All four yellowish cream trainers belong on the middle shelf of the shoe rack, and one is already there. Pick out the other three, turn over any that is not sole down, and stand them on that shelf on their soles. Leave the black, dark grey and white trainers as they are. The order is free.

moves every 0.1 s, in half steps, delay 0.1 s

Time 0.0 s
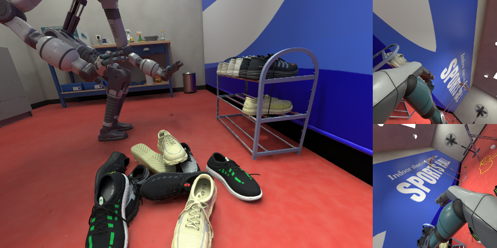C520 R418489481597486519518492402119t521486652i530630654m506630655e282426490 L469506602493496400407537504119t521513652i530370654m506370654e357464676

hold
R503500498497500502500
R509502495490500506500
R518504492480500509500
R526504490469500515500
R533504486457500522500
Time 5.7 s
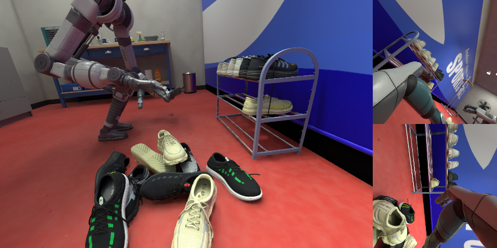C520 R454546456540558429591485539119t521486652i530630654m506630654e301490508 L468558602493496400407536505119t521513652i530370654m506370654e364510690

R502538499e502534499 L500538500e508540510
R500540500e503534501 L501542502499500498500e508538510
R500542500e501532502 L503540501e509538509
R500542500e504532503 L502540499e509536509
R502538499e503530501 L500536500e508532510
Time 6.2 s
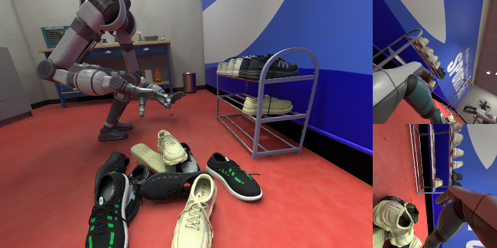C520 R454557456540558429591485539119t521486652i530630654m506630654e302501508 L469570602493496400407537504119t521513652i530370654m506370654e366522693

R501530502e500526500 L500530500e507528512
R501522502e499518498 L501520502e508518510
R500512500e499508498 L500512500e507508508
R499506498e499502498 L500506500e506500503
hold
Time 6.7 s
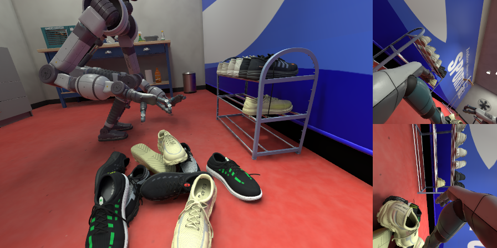C520 R454562456540558429591485539119t521486652i530630654m506630654e302505508 L469574602493496400407537505119t521513652i530370654m506370654e368526695

hold
hold
R502508499501500497500t500503501i500497501m500497500
R503516498t500505501i500495501m500495500
R507530496500500500500m500495500
R512542493t500504501i500495500m500495500
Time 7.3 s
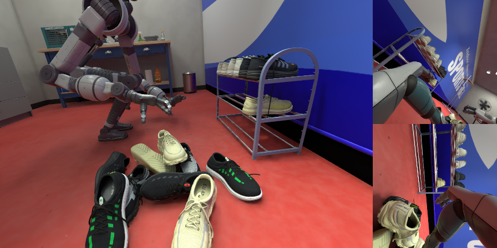C520 R455565456541558429590484539115t522490653i530625655m506627654e304506509 L469575602493496400407537505119t521513652i530370654m506370654e368525695

R515556489t500506500i500495500m500495500
R515564489i500496500m500495500
R516568489i500496500m500495500
R516570487502500499500t500504500i500496500m500495500
R516568489t500505500i500496500m500495500
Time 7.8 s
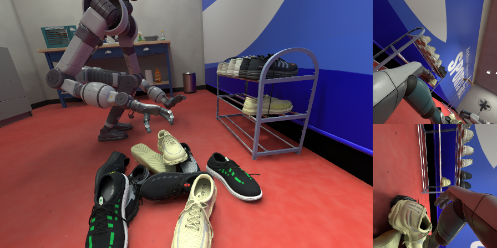C520 R458578454541558429590484539102t522497653i530619655m506620654e310512510 L469575602493496400407537505119t521513652i530370654m506370654e368525695

R516566489t500505500i500496500m500495500
R513560490500500500500t500505500i500496500m500495500
R511550491t500505500i500496500m500495500
R509534495t500505500i500496500m500495500
R505522497t500505500i500496500m500495500
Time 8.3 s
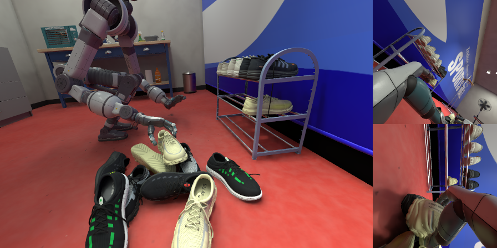C520 R462596451542558430590483539086t522505653i530611655m506611654e320520512 L469575602493496400407537505119t521513652i530370654m506370654e368525695

R502510499t500505500i500496500m500495500
Rt500504500i500496500m500495500
Rt500504500i500496500m499500500
Rt500504500i500496500m500501500
Rt500505500i500497500m500498500
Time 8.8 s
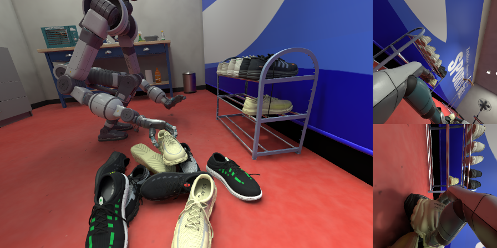C520 R463598451541558430590483539075t522511653i530606655m505607654e320521512 L469575602493496400407537505119t521513652i530370654m506370654e368525695

Rt500516499i500490500m500493499
Rt501527497i500482499m500490499
Rt502529496i500480498m500489498
R500490500t502530496i500479498m500488499
R500478500
R500460500
R501444502t500531495m501489498
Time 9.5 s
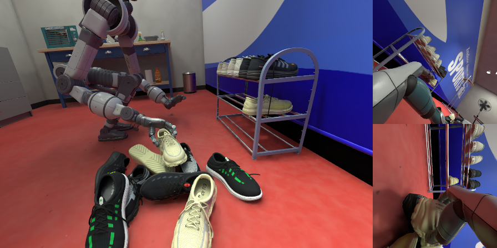C520 R463594451541558430591483539071t523513653i530605655m505604655e319519510 L469575602493496400407537505119t521513652i530370654m506370654e368526695

R503428510499496498500
R509422520497492499500
R518426536496486497500
R528436551496480497500
R534450566495472498500
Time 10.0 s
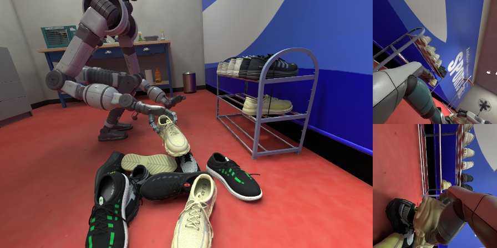C520 R466576458548557433586483547070t523514653i531605655m506604655e313512500 L469575602493496400407537505119t521513652i530370654m506370654e368526695

R542458580495466498500
R541466587493464499500
R545470589493464499500t498530495
R543474590492464498500
R544478592492464498500
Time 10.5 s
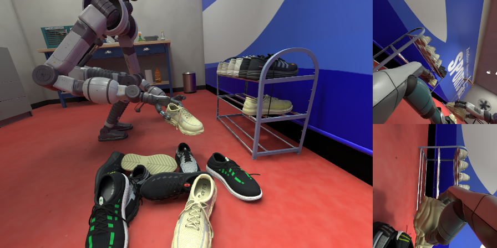C520 R478567480566554447568487572070t523514653i531605655m506604655e318506477 L469575602493496400407537505119t521513652i530370654m506370654e368526695

R543480593492464498500
R543484593492464498500
R543486593491462496500
R544486595491462496500
R542486596491462496500
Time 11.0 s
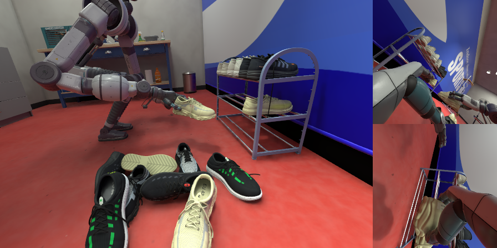C520 R490563506581549467542493591070t523514653i531605655m506604655e336504456 L469575602493496400407537505119t521513652i530370654m506370654e368526695

R542486596492462498500
R542486596492462498500
R541486594495462498500
R540484592496462500500
R540482588497464502500e648474450
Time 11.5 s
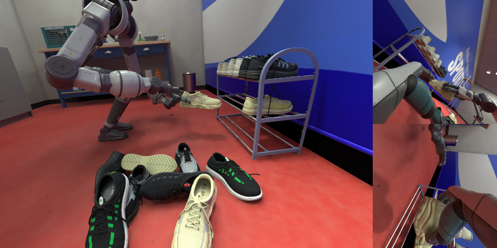C520 R500559532588547491510499599070t523514653i531605655m506604655e370501439 L469575602493496400407537504119t521513652i530370654m506370654e368526695

R536482576498468501500
R529484564498472501500
R523486545498478501500
R517490530501486502500
R508492514
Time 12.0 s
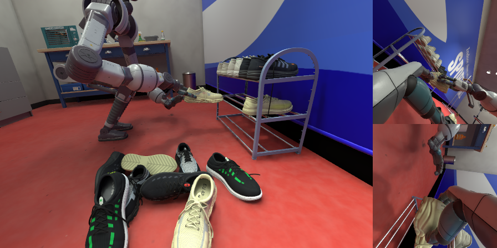C520 R506557547587548508491501600070t523514653i531605655m506604655e393496433 L469575602493496400407537505119t521513652i530370654m506370654e368526695

R505496504
hold
R502498499499498498500
R500498500
hold
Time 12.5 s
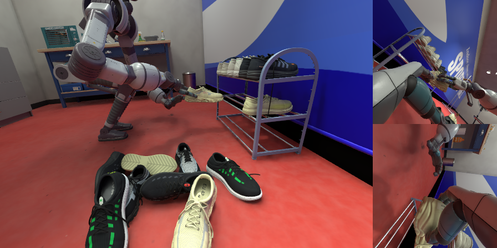C520 R507556548587549510488501599070t523514653i531605655m506604655e398493432 L469575602493496400407537505119t521513652i530370654m506370654e368526695

hold
R500498500501500497500
hold
R506498506504500495500
R516500512505500493500
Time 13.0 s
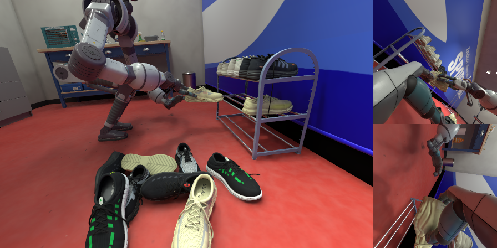C520 R507556548587548510488500599070t523514653i531605655m506604655e398494432 L469575602493496400407537505119t521513652i530370654m506370654e368526695

R532502521508500489500
R549502530508500486500
R568502535508500489500
R582500537507500492500
R591500536
